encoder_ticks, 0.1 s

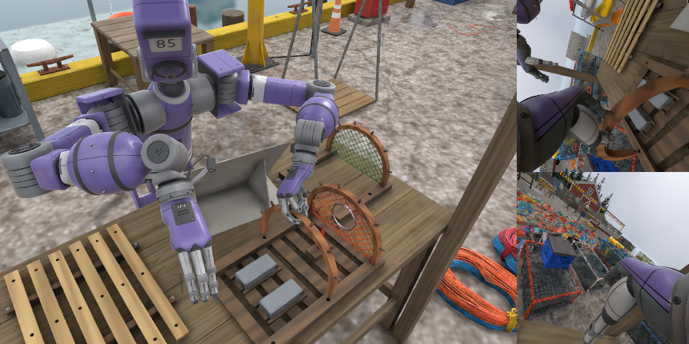R joints 139 49 -92 97 58 -80 64, 633 -243 385, 25 -10 -96, 93 -26 27, 96, tips 15 -12 123, 21 106 124, 4 106 125, -13 107 122. L joints 110 53 -76 111 85 -51 -43, 552 96 243, 55 0 -83, 0 100 1, 15, tips 16 -30 124, 24 -61 125, 7 -60 125, -10 -43 56. Torso joints 411. Base. Camera 1006 -425 962, -59 49 -64, 62 78 2
3633,2604,1002,3156,2709,1139,2780,96,15,-12,123,21,106,124,4,106,125,-13,107,122,3301,2649,1178,3311,3012,1471,1557,15,16,-30,124,24,-61,125,7,-60,125,-10,-43,56,411,0,0,2048

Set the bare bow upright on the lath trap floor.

3633,2604,1002,3156,2709,1139,2780,96,15,-12,123,21,106,124,4,106,125,-13,107,122,3299,2645,1177,3302,3022,1469,1543,0,16,-45,120,23,-54,123,6,-52,122,-10,-42,56,411,0,0,2048
